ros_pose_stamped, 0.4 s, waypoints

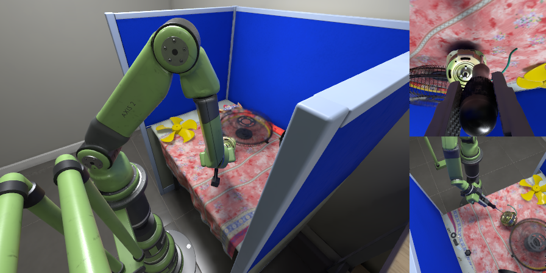R 350 -53 138, 45 49 -74, -85 50 -18, 31. Camera 47 -410 646, 42 63 -65, 83 -56 0
pose: {position: {x: 0.3503, y: -0.0532, z: 0.1385}, orientation: {x: -0.489, y: 0.794, z: 0.098, w: 0.346}}
gripper: {position: 0.0313}

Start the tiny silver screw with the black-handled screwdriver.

pose: {position: {x: 0.3598, y: -0.0612, z: 0.1384}, orientation: {x: -0.529, y: 0.767, z: 0.090, w: 0.352}}
gripper: {position: 0.0013}
